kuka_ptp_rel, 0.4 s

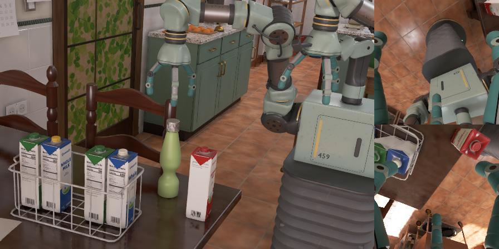R joints 150 -4 112 82 -6 109 -11, 371 -464 1182, 0 0 -100, -2 100 0, 120, tips 0 -68 147, 59 34 147, -59 34 147. L joints 147 -7 -103 49 -92 146 -87, 378 -71 1272, 0 0 -100, 0 -100 0, 142, tips 0 82 147, 71 -41 147, -71 -41 147. Torso joints 259. Camera 1591 101 1574, -87 -36 -34, -41 91 8

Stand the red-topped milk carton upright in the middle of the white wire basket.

R: PTP_REL {A1 0.03, A2 -8.11, A3 0.01, A4 21.97, A5 10.71, A6 -16.04, A7 -3.93}
R: GRIP(105.2)
R: SET_thumb({thumb_x 0.0, thumb_y -0.6, thumb_z 0.7})
R: SET_index({index_x -3.3, index_y -2.3, index_z 0.6})
R: SET_middle({middle_x 3.3, middle_y -2.3, middle_z 0.6})
L: PTP_REL {A1 -0.09, A2 -0.07, A3 0.11, A4 0.06, A5 0.02, A6 -0.15, A7 0.24}
